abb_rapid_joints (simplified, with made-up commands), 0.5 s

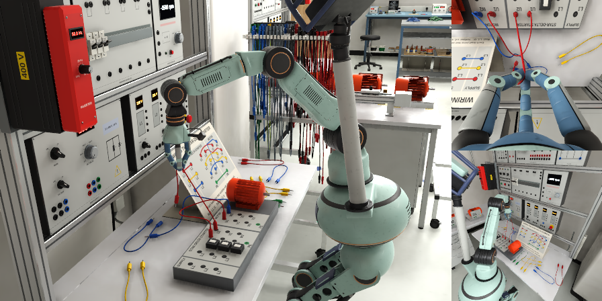R joints -36 29 71 -6 73 -22, 462 328 290, 0 0 -100, 51 86 0, 0, tips 0 -11 149, 5 0 147, -6 0 146. Torso joints 219. Base. Camera -183 1585 881, 33 -87 -36, -94 -34 -3
MoveAbsJ [-36.0,28.6,70.7,-6.4,72.7,-21.6], v10, fine, tool0;
g_MoveTo 0.0;
Set_thumb [0.0,-10.8,148.9];
Set_index [5.2,0.4,147.0];
Set_middle [-5.8,0.5,146.1];
Set_torso [219.0];
Set_base [0.0,0.0,0.0];

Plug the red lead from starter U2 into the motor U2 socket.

MoveAbsJ [-35.9,28.5,70.0,-6.4,73.2,-21.4], v10, fine, tool0;
Set_thumb [0.0,2.5,141.8];
Set_index [-8.7,-4.7,138.6];
Set_middle [5.6,-3.2,139.6];
Set_base [0.1,-0.2,0.0];
